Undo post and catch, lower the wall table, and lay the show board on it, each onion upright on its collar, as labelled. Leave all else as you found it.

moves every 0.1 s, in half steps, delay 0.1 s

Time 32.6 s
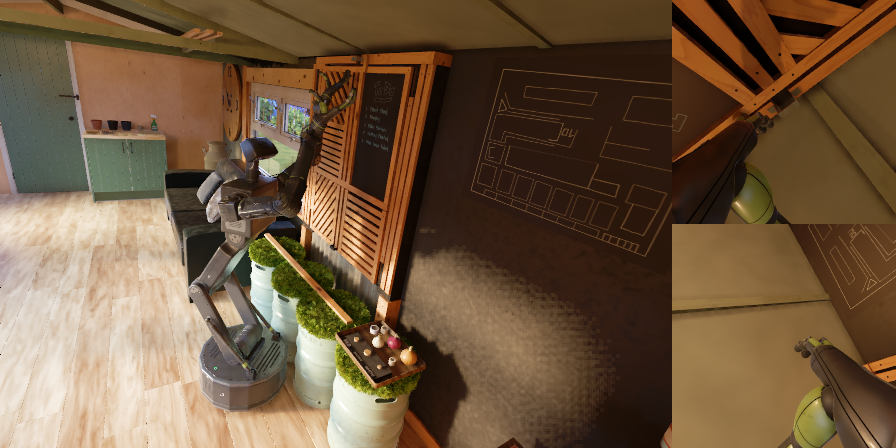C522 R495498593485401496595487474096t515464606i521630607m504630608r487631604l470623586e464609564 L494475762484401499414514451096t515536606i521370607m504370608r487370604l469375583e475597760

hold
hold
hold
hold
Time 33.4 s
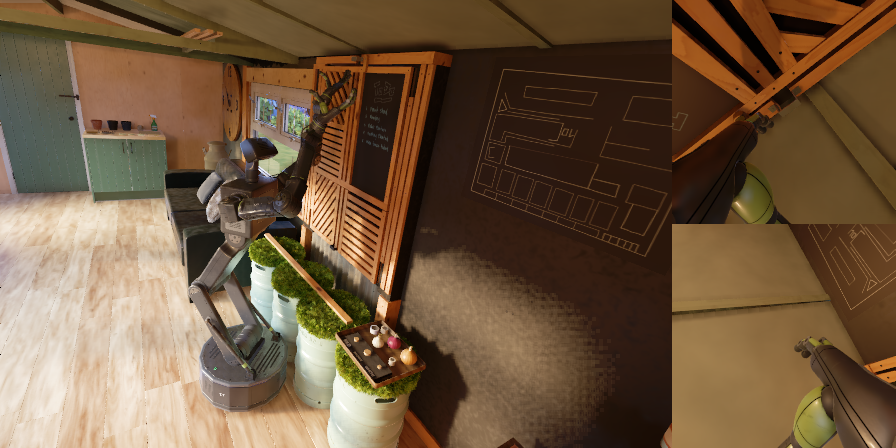C522 R496499593485401496595487473096t515464606i521630607m504630608r487631604l470623586e464608565 L494475761485401499414514451096t515536606i521370607m504370608r487370604l469375583e474597760

L510492512
L526486517
L541480521
L549478521
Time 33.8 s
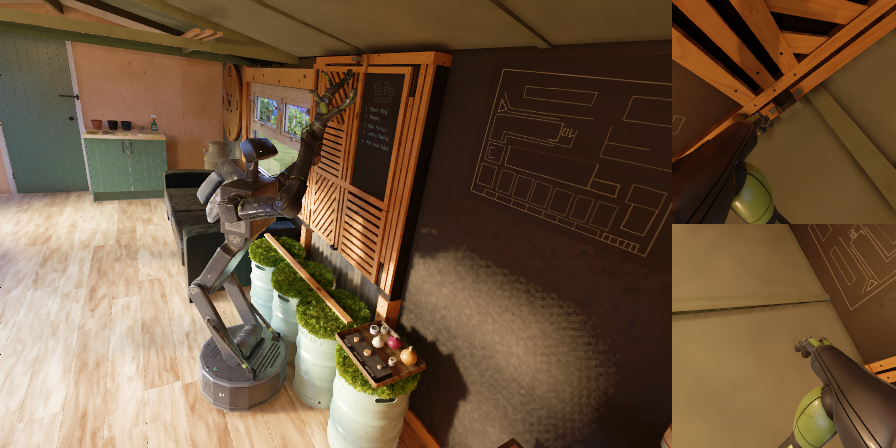C522 R496498594485401497595486474096t515464606i521630607m504630608r487631604l470623586e464608565 L498473765484401499414514451096t515536606i521370607m504370608r487370604l469375583e476595758

L548478518
L540482513
L531490507
L521498497
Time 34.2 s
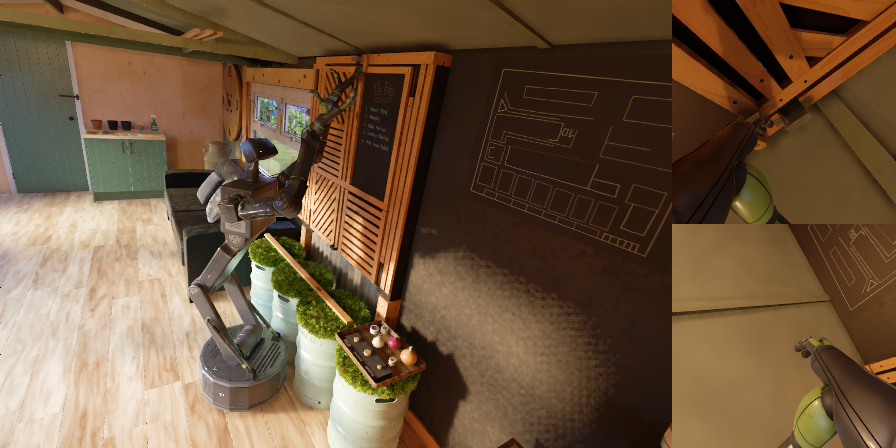C522 R496499593485401497595487474096t515464606i521630607m504630608r487631604l470623586e464608565 L509469769484401499414514451096t515536606i521370607m504370608r487370604l469375583e478591752

L517504487
L516504478l500499499
L515506472
R501500496 L518504467m499497499
